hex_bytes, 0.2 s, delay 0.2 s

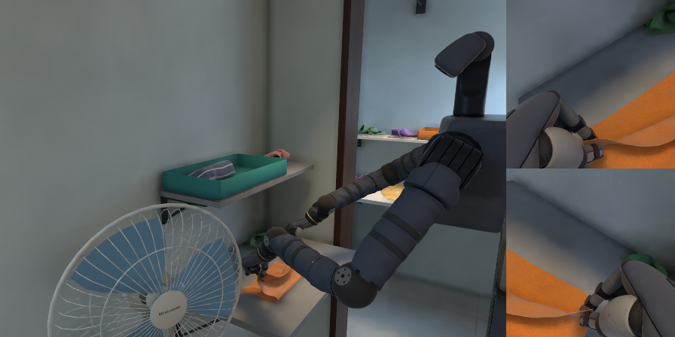R 143 596 1309, -15 97 -21, -89 -5 44, 0, tips 13 41 125, 18 52 126, 7 45 63, -10 43 56, -22 42 51. L 21 595 1107, 13 96 23, 76 4 -64, 0, tips 15 -40 125, 16 -52 126, 6 -45 62, -10 -43 56, -22 -42 51. Base. Camera 1419, 0 21 98, 100 0 0

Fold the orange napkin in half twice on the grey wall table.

7B48B889E89A80D82CFFF8008008008008008008008008008008008008008008007C67518997718327F6FE8800800800800800800800800800800800800800800800800800800
